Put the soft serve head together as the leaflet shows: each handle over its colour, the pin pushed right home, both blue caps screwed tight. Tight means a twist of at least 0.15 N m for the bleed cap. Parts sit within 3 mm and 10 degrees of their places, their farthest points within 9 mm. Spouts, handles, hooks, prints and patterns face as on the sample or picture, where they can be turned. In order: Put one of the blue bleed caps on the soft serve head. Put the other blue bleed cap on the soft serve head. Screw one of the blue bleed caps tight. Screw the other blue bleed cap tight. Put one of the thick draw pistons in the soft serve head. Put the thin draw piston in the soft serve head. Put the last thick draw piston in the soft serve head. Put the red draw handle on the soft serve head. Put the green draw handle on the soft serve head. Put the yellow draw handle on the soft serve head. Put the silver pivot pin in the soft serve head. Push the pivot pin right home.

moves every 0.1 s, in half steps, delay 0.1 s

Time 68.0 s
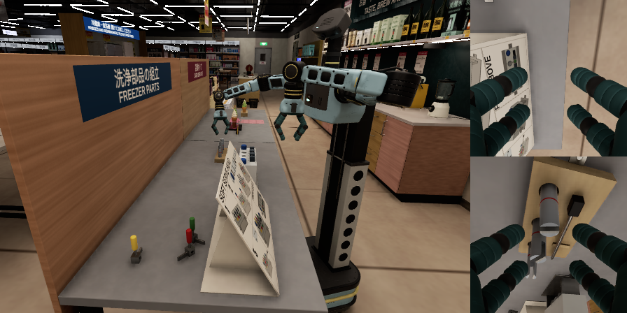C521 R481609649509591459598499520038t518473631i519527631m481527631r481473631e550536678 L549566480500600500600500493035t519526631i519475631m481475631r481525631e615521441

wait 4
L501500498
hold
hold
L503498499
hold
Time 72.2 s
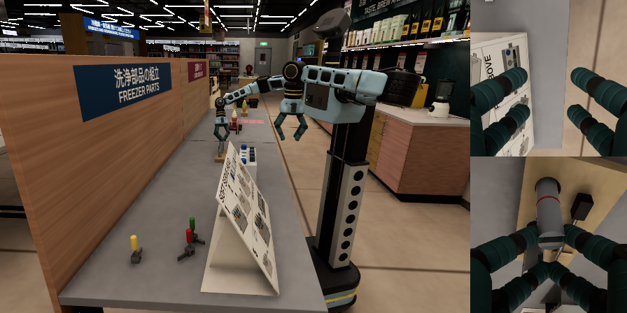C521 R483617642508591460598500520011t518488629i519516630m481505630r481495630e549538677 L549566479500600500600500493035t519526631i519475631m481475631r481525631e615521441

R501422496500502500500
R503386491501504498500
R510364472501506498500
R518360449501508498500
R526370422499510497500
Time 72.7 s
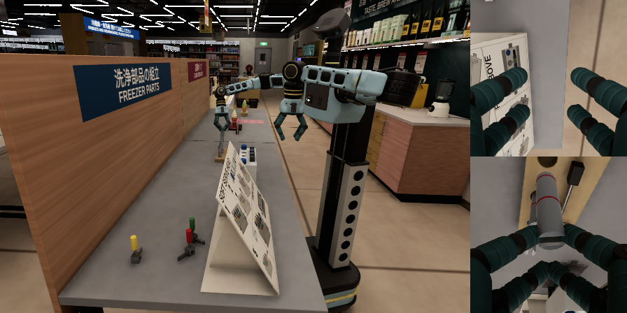C521 R484598639507591460598500518011t518488629i519516630m481505630r481495630e552533680 L549566480500600500600500493035t519526631i519475631m481475631r481525631e615521441

R533386397499510497500
R537406377499510497500
R540424364499510497500e474480482 Le497500501
R544440354499510496500
R545450350499510497500
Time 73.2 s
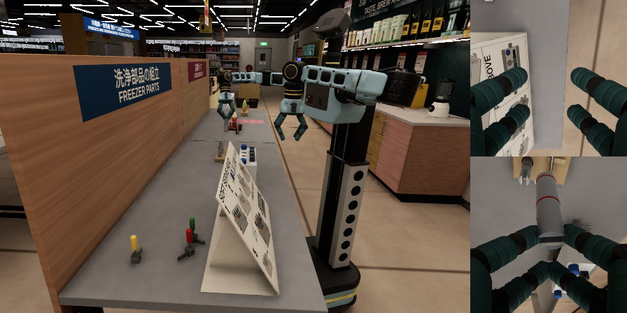C521 R490577616505591460599499510011t518488629i519516630m481505630r481495630e553529680 L549566479500600500600500493035t519526631i519475631m481475631r481525631e615521441

R546460347499510497500
R547468345499510497500
R548478343499510497500e436480435
R548486343499510497500
R548496343499510497500t501525486i500460471
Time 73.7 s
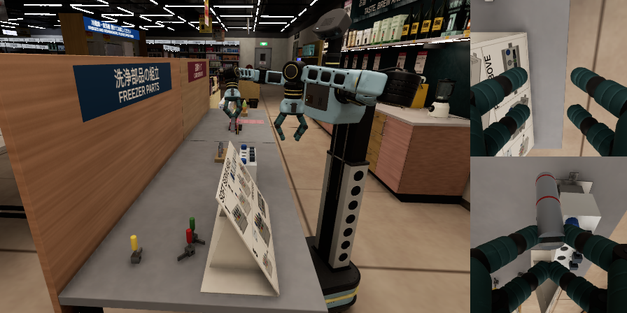C521 R499570584504592460600497503011t518488629i519516630m481505630r481495630e542526671 L549566479500600500600500493035t519526631i519475631m481475631r481525631e615521441

R550504344497510497500
R548516347496510499500
R547528351496510499500
R540546376498508499500
R527562418498506499500
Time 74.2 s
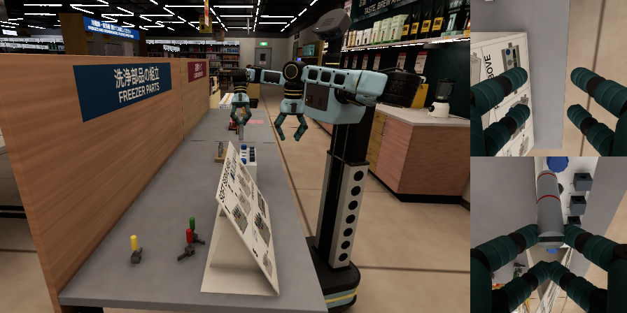C521 R509572553503591460600495496011t519488629i519516630m481505630r481495630e529523651 L549566479500600500600500493035t519526631i519475631m481475631r481525631e615521441

R515560459
R507540486
hold
hold
hold
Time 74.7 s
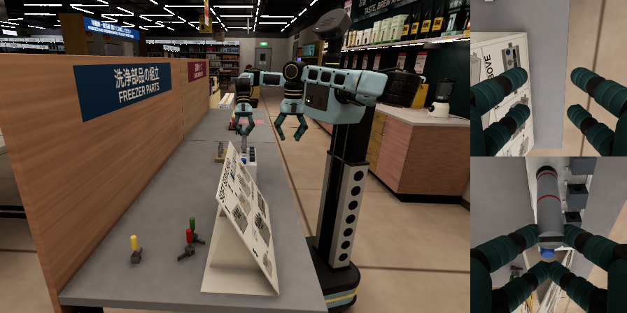C521 R511581545502591459600495494011t519488629i519516630m481505630r481495630e526526642 L549566479500600500600500493035t519526631i519475631m481475631r481525631e615521441

hold
R503500503
R503504503
R504506506499500502500
R503508503
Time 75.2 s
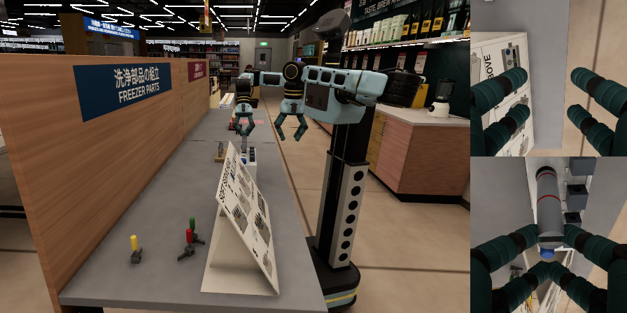C521 R511582545502591459600495494011t519488629i519516630m481505630r481495630e526527642 L549566479500600500600500493035t519526631i519475631m481475631r481525631e615521441

R503510503e500498500
R502510501
R501510503
R501510503
R503508503
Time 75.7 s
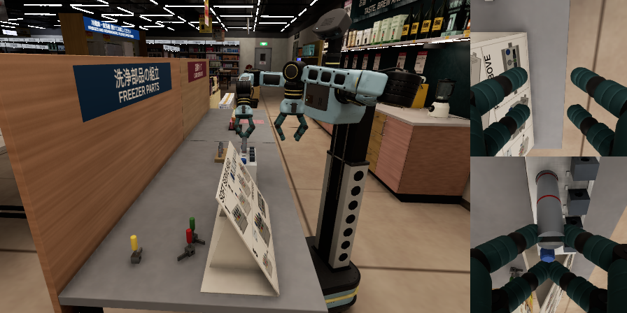C521 R511584545501591459600496494011t519488629i519516630m481505630r481495630e526527643 L549566479500600500600500493035t519526631i519475631m481475631r481525631e615521441

hold
hold
hold
R502520501
R502536501
R501554503t499525487i501460471
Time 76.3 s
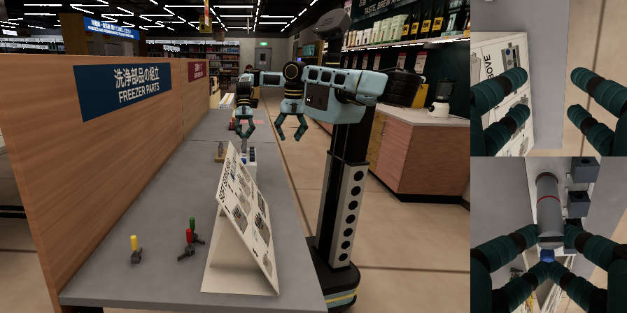C521 R511585545501591459600496494011t519488629i519516630m481505630r481495630e526527643 L549566479500600500600500493035t519526631i519475631m481475631r481525631e615521441

R501562503
R501568503i501460471
R501566503i501460471
R501560503
R503550503
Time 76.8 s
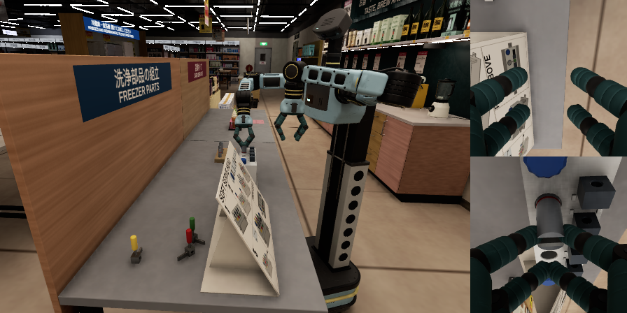C521 R511596545501591459600496494011t518488629i519515630m481505630r481495630e525532641 L549566479500600500600500493035t519526631i519475631m481475631r481525631e615521441

hold
R503520503t501526485i500461473
hold
hold
R501518503498500499500
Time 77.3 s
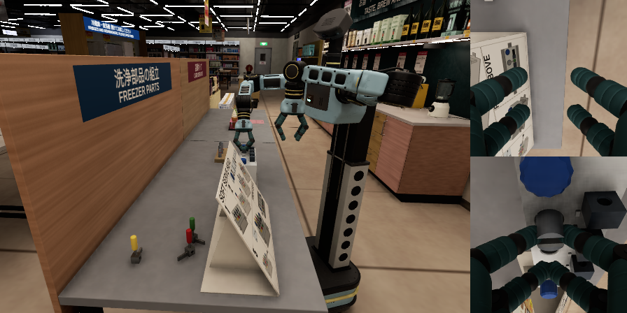C521 R511600545501591459600496494011t518488629i519515629m481505630r481495630e525534641 L549566479500600500600500493035t519526631i519475631m481475631r481525631e615521441

hold
hold
R502510501t500514494i500478490m500479487r500521487
R502502501500500500500t499500500i500501500m500499500r500499500
R502500501t500498500i500502500m500502500r500498500
R502496501t500496500i500503500m500504500r500496500
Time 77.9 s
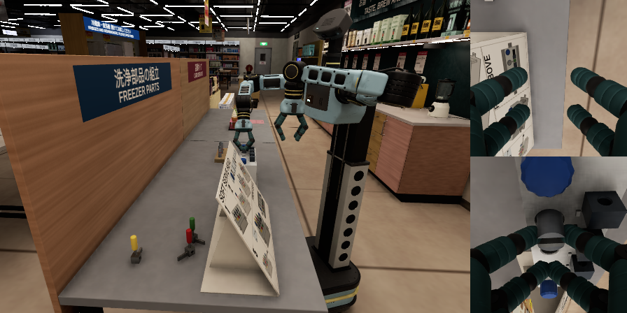C521 R511600545501591459600496494014t518487629i519517630m481506630r481493630e525534641 L549566479500600500600500493035t519526631i519475631m481475631r481525631e615521441

R504488501t501491501i500508500m500514500r500487500
R504480501t501488502i500510501m500515501r500486501
R504474501t501494501i500507501r500488501
R502472501i500500501
R501480503t500501500i500497500m500503500
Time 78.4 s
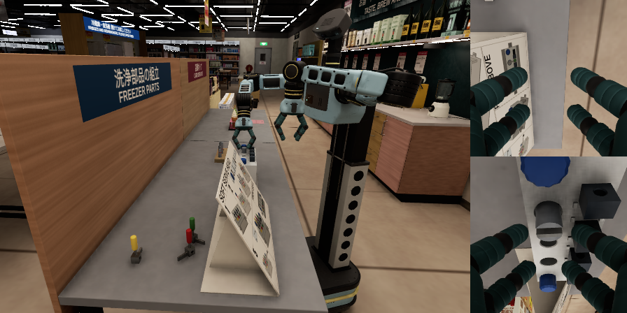C521 R512597545501591458600496494035t519476631i519527631m481521631r481479631e525533642 L549566479500600500600500493035t519526631i519475631m481475631r481525631e615521441

Rm500502500r500498500
Ri500498500
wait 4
R501500503
hold
hold
R489490519500512500500t500498500i500502500m500502500r500498500
R475484540500524500500e508482531
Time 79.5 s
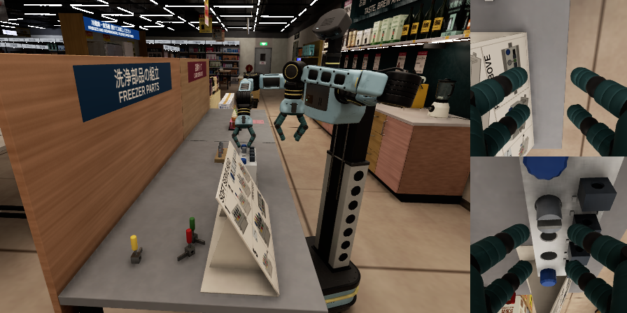C521 R511595545501591459600496494030t519477631i519523631m481523631r481477631e525532642 L549566479500600500600500493035t519526631i519475631m481475631r481525631e615521441

R450482574502548501500
R432490601502566501500
R420496622501582503500
R421504633501588503500
R429512640501590503500
